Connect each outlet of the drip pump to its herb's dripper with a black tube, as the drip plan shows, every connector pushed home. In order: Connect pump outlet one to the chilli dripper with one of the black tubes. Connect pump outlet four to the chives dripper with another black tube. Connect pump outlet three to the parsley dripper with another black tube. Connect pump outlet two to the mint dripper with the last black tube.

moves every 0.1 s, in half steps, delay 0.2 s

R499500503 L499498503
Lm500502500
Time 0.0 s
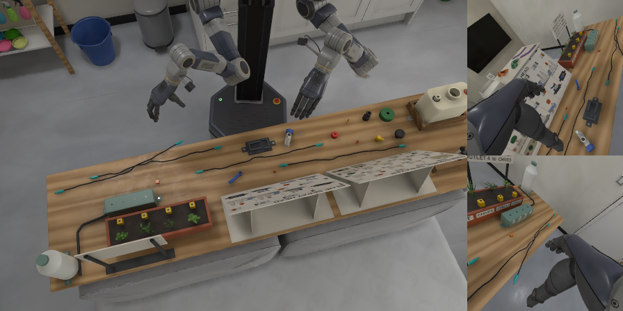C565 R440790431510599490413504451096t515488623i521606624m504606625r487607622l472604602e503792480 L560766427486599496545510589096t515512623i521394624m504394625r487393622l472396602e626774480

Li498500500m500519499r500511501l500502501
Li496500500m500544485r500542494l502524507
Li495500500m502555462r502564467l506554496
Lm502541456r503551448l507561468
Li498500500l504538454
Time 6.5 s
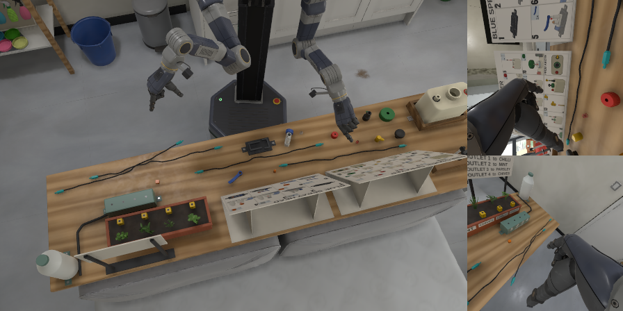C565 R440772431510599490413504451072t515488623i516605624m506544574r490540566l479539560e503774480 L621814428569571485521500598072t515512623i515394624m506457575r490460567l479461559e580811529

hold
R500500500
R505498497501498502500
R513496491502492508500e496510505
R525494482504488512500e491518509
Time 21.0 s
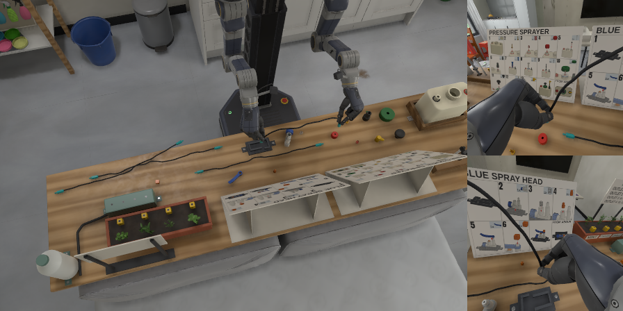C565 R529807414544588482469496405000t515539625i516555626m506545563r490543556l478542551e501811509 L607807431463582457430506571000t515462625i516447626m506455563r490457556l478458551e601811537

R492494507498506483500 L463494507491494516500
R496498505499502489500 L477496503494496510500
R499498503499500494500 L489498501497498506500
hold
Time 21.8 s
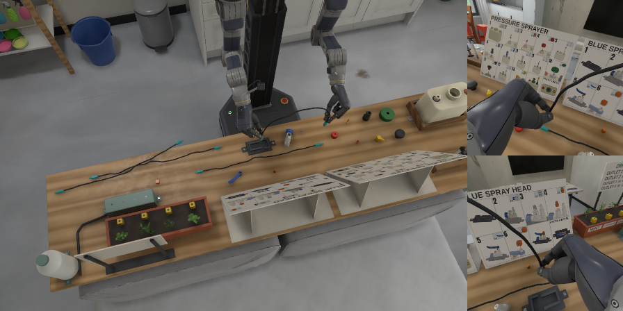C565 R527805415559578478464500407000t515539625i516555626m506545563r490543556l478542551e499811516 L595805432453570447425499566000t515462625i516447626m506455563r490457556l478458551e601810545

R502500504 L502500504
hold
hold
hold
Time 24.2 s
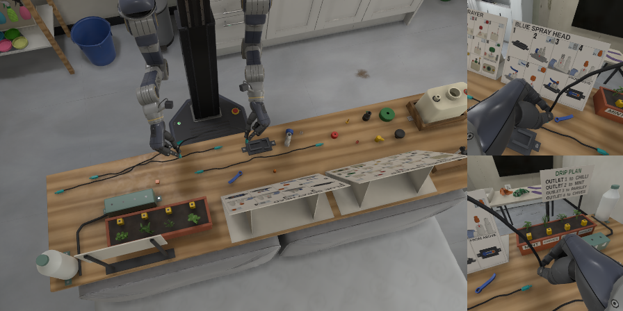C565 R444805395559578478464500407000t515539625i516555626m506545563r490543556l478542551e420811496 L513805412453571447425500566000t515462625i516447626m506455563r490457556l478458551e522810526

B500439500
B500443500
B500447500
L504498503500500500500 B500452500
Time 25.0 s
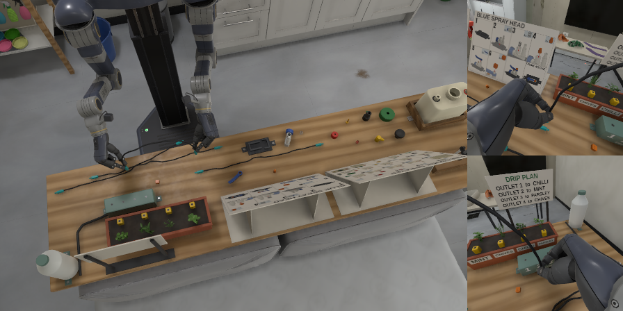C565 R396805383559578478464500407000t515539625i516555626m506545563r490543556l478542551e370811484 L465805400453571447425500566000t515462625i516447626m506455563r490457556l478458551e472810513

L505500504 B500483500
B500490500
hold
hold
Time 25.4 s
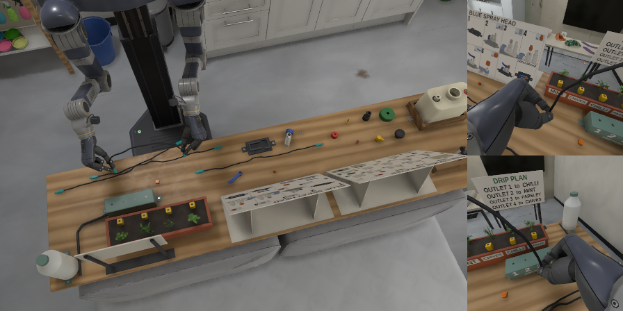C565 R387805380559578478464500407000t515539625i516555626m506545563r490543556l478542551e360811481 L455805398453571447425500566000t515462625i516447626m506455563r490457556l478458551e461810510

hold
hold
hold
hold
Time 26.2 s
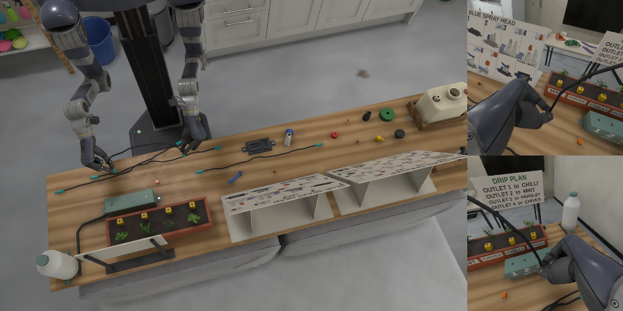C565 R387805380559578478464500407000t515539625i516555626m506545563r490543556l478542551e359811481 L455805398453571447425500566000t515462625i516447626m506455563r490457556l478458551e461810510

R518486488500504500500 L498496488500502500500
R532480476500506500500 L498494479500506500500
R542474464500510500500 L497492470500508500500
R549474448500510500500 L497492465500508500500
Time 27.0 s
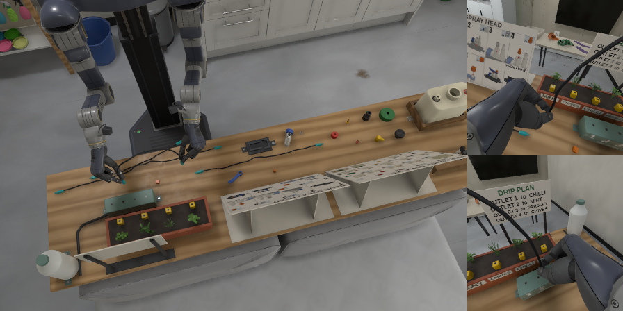C565 R401798365557578473457500410000t515539625i516555626m506545563r490543556l478542551e365809464 L454803388449570450430500571000t515462625i516447626m506455563r490457556l478458551e461811500

R544512426t501517494i503482493
R544522438t501519493i503480492r500500499
R541528453t502520492i504478491
R532530471t501522491i503476490
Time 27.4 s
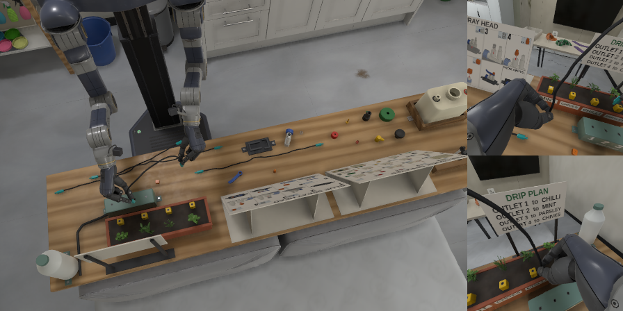C565 R411800347557578473457501410000t515540625i516555627m506545563r490543556l478542551e371804449 L454803386449571451431500572000t515462625i516447626m506455563r490457556l478458551e461811497

R522528486
R511520494t500518493i501479492
R503512501t501513496i502485495m500501499 L499498503
Rt500511497i500487496
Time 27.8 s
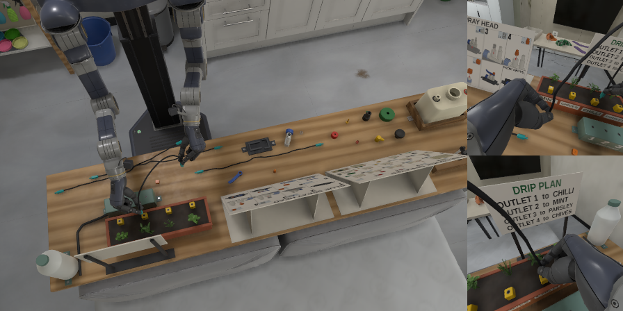C565 R418807341557578473457500410000t515541625i517555627m506545563r490543556l478542551e374802445 L454803386449571451431500572000t515462625i516447626m506455563r490457556l478458551e461811497

hold
hold
Ri502487496
hold
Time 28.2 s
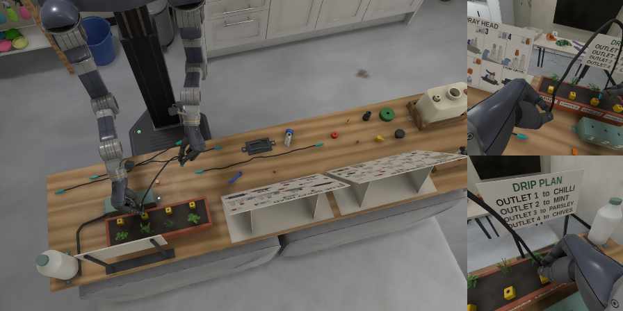C565 R418808341557578473456500410000t514541625i516555627m506546562r490543556l478542551e374802446 L454803387449571451431500572000t515462625i516447626m506455563r490457556l478458551e461811497

R498498501 L498498501
R497498499 L496498502
hold
hold
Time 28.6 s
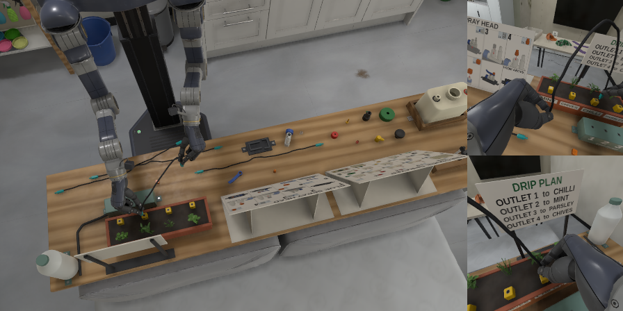C565 R418808341557578473456500410000t514541625i516555627m506546562r490543556l478542551e374802446 L454803386449571451431500572000t515462625i516447626m506455563r490457556l478458551e461811497

R499498503
hold
hold
R499500503500500496500
R497502504500500491500
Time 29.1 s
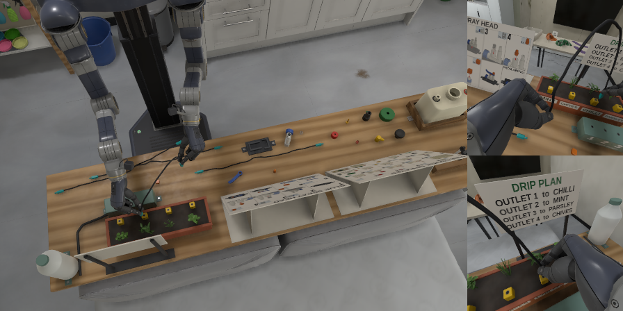C565 R417808341557578473456500410000t514541625i516555627m506546562r490543556l478542551e374802446 L454803386449571451431500572000t515462625i516447626m506455563r490457556l478458551e461811497

R496502505500500484500
R496504505503500480500
R496504502502500483500
R496500502500500487500
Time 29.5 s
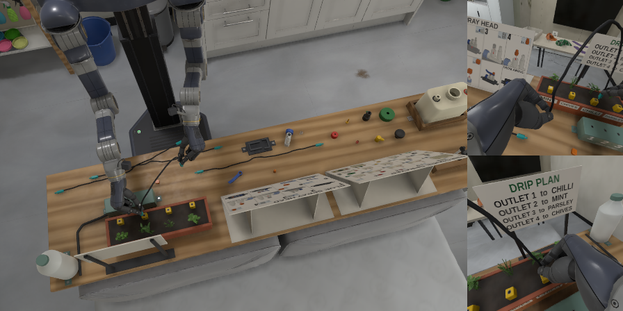C565 R417808341562574473457503410000t515541625i516555627m506546562r490543556l478542551e373803447 L454803386449571451431500572000t515462625i516447626m506455563r490457556l478458551e461811497

R497500504501502493500
hold
hold
hold
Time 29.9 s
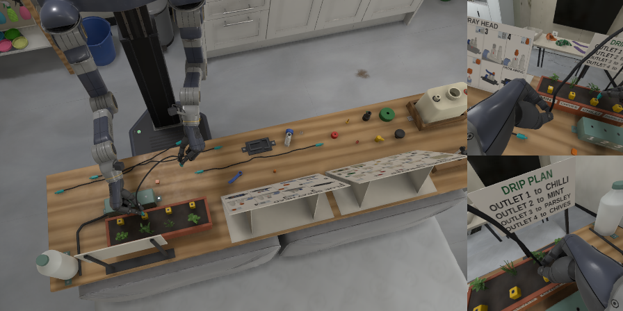C565 R417809341569567473457509410000t515541625i516555627m506546562r490543556l478542551e372804448 L454803386449571451431500572000t515462625i516447626m506455563r490457556l478458551e461811497

hold
hold
R500500504t502514495i503483494m500499501
R500502504t502515495i503482494
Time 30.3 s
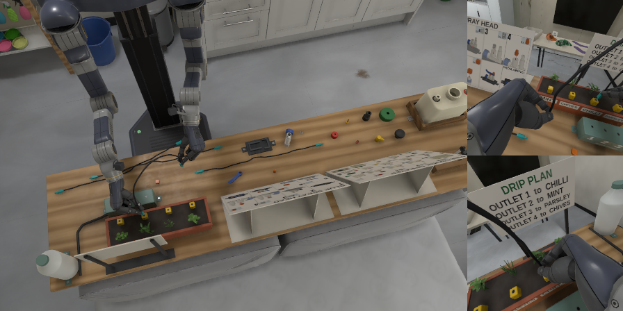C565 R417809341569567473456509410000t515541625i516555627m506546562r490543556l478542551e372804448 L454803386449571451431500572000t515462625i516447626m506455563r490457556l478458551e461811497

R499504503t502515494
R500506500
R499506498m500500499
R499504498
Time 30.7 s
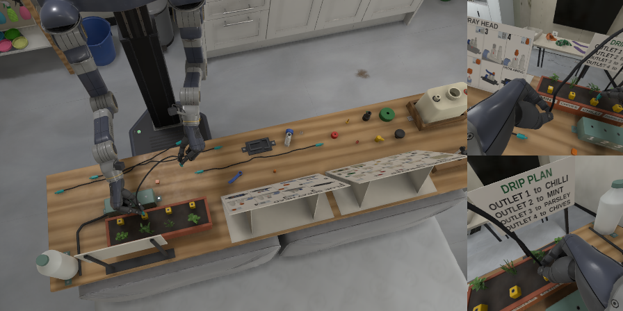C565 R417809341569567473457509410000t515541625i516555627m506545563r490543556l478542551e372804449 L454803386449571451431500572000t515462625i516447626m506455563r490457556l478458551e461811497

R500506500
R500508500
R499514503
R498520505t502518494i503481493
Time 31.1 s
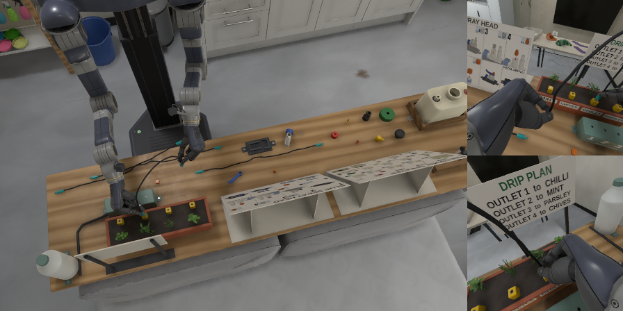C565 R417811341569567473456509410000t515540625i516554626m506545562r490543556l478542551e372804449 L454803386449571451431500572000t515462625i516447626m506455563r490457556l478458551e461811497

R498518505503498501500t502521492i504479491
Rt502524491i504476490
Rt501526489i502473488
Rt502520492i504477491m500500501r500500501
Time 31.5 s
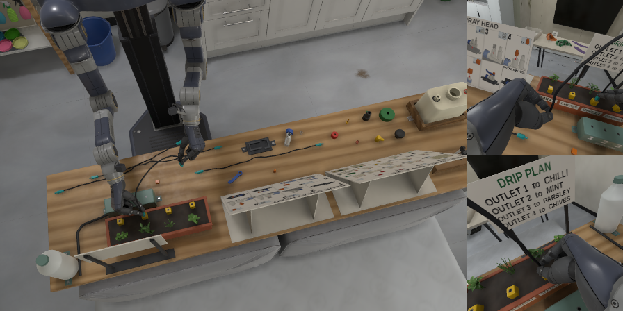C565 R417813341569567473457509410000t517540625i519554627m506545562r490543556l478542551e371804450 L454803387449571451431500572000t515462625i516447626m506455563r490457556l478458551e461810497

Rt502514495i503483494m500500502r500500502l501499501
Rt501510497i502489497m500499504r500499503l501499503
Rt501510497m500499505r500499504l501498504
hold
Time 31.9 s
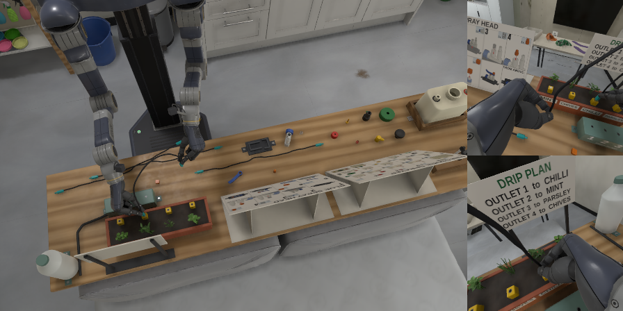C565 R417812341570567473457509410000t515540625i516554626m506545563r490543557l478542551e371804449 L454803387449571451431500572000t515462625i516447626m506455563r490457556l478458551e461810497

Rm500500503r500499503l501499502
Rm500500502
Rl500500501
R502508504
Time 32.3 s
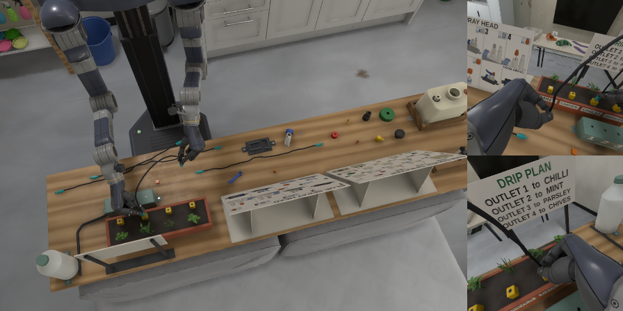C565 R417813341570567473457509410000t515540625i517554626m506544569r490541561l479540555e371804449 L454803387449571451431500572000t515462625i516447626m506455563r490457556l478458551e461810497

R501502502
R501500502t501509497i501490497m500500501r500500501
Rt500502498i500497498m500500502r500500502l501500502
Rt500495499i499505499m500500504l500500502
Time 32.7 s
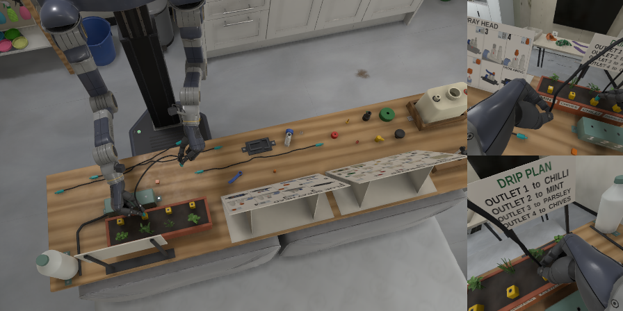C565 R417812341569567474457509410000t515540625i517554626m506544569r490541562l478540556e371804449 L454803387449571451431500572000t515462625i516447626m506455563r490457556l478458551e461811497

Rt500493499i499508499m500500504r500500502
Rt500494499i499509498r500500502l500500502
Rt500495500i499506499
Rt500498500i499502500r500499501
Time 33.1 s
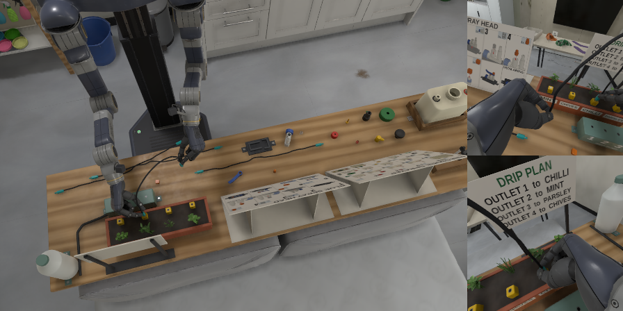C565 R417813341569568474457510410001t515534624i516558625m506543574r490541564l478540558e372804449 L454803386449571451431500572000t515462625i516447626m506455563r490457556l478458551e461811497

Rr500499501
hold
hold
hold
hold
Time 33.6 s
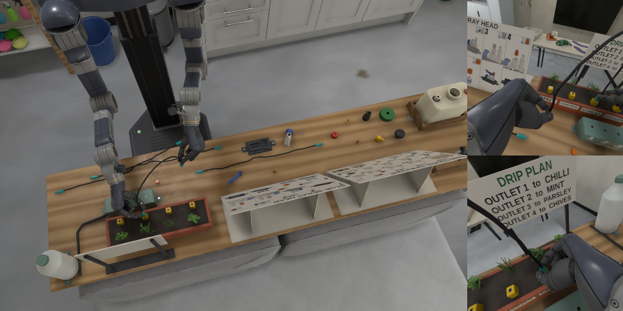C565 R417813341569568474457510410006t515531624i515562625m506544574r490540566l478540559e372804449 L454803386449571451431500572000t515462625i516447626m506455563r490457556l478458551e461811497

hold
R501496502496502505500
R503492501493502508500t500503500i500497500
R503494501494500506500t500504500
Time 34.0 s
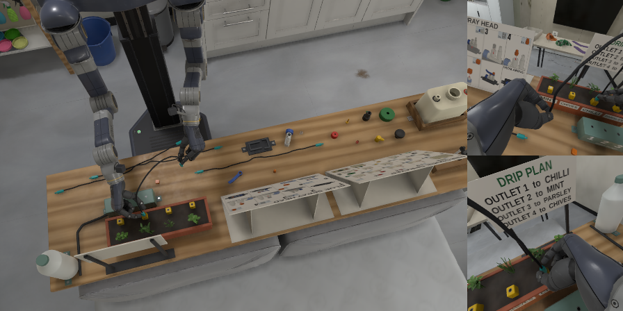C565 R417813341569568474457509410006t515531624i515562625m506544574r490540566l478540559e372804449 L454803386449571451431500572000t515462625i516447626m506455563r490457556l478458551e461811497

Ri500496500
Rt500503500i500496500
Rt500503500i500496500
Rt500503500i500496500
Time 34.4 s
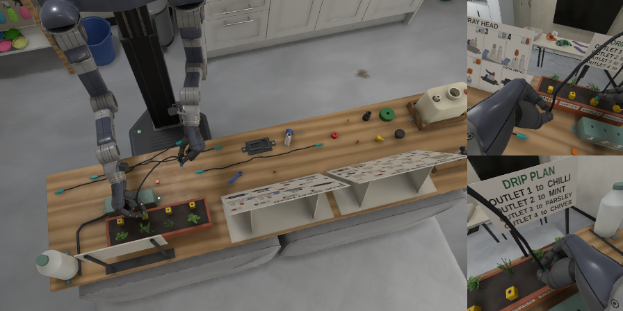C565 R418812341566569471456504410001t515535624i516559625m506544574r490540566l478540559e372804449 L454803386449571451431500572000t515462625i516447626m506455563r490457556l478458551e461811497

Rt500503500i501496500
Rt500504500i501495500
Ri501495500
Rt500505500i501494499
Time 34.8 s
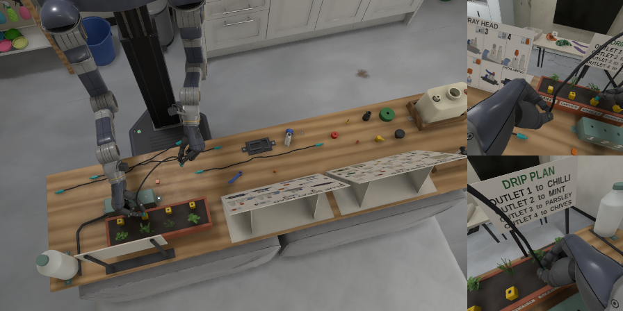C565 R417812341566569471456504410000t515537624i516555626m506544574r490540566l478540559e372804449 L454803386449571451431500572000t515462625i516447626m506455563r490457556l478458551e461810497

Rt500507499i501493498
Rt499506499i500496499
Rt501520492i503479491m500500498r500500499l501500499
Rt504536482i507464480m500500497r500500497l500500497
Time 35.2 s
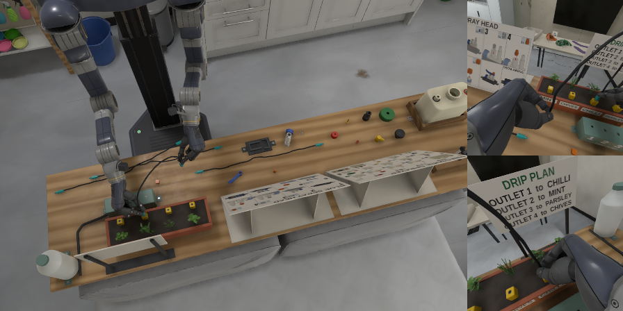C565 R417812341566569471456504410000t516538626i517554626m506544574r490540566l478540559e372804449 L454803387449571451431500572000t515462625i516447626m506455563r490457556l478458551e461810497

Rt506545471i510455468m500500497l501500497
R498502501t506544472i509457469m500500497r500500497
R498506501m500500497r500500497l501501498
R496516502m500500497l500500498
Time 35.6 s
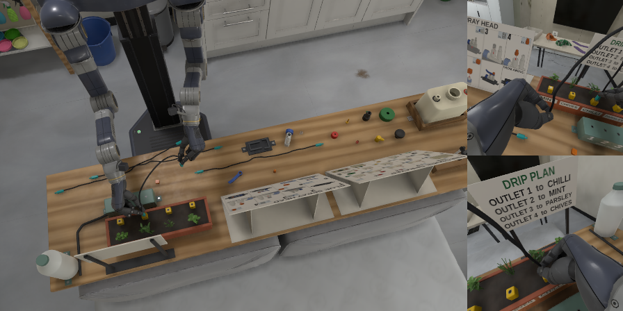C565 R418812341566569471457504410000t516540625i517550625m506544571r490540563l479540557e372804449 L454803386449571451431500572000t515462625i516447626m506455563r490457556l478458551e461811497

R495526503m500500497r500500497l500500498
R494536506m500500497r500500497l500500498
R497546506m500500497l500501498
R497550506m500500497r500501498l500501498
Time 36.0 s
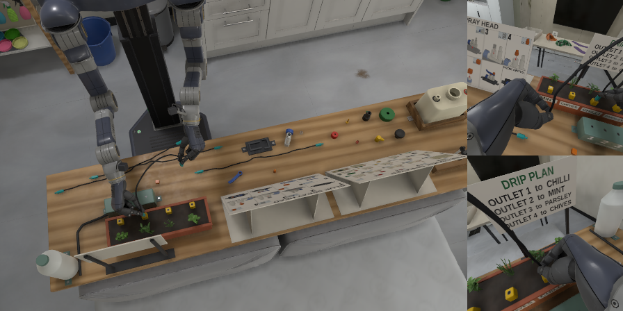C565 R417813340567568470456503410000t516541624i517551625m506544568r490540560l479540554e371804450 L454803387449571451431500572000t515462625i516447626m506455563r490457556l478458551e461810497

R497550506m500500497r500501498l500501498
R497550506m500501498
Rr499501499l500501499
R497550506t506543473m500501499
